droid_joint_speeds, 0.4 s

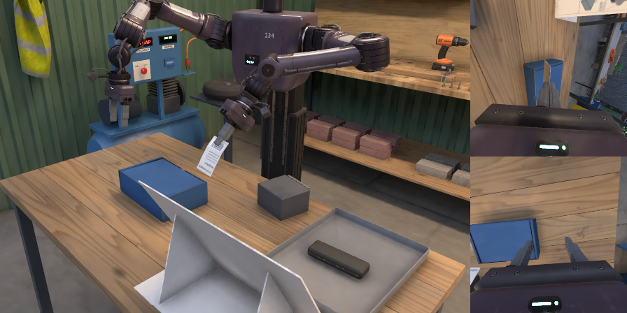R joints 121 35 -130 81 -69 20 -29, 596 -278 222, 13 -4 -99, -30 -95 0, 66. L joints 97 46 -105 122 -48 -36 43, 528 68 195, 65 -27 -71, 66 -27 70, 0. Torso joints 742. Base. Camera 1487 692 666, -78 -46 -41, -51 86 1

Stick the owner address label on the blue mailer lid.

[0.00, 0.00, 0.00, 0.00, 0.00, 0.00, 0.00, 0.40, -0.06, -0.88, 0.13, -0.67, -0.28, -0.04, 0.43, 1.00, -0.001, 0.000, 0.000, 0.000]
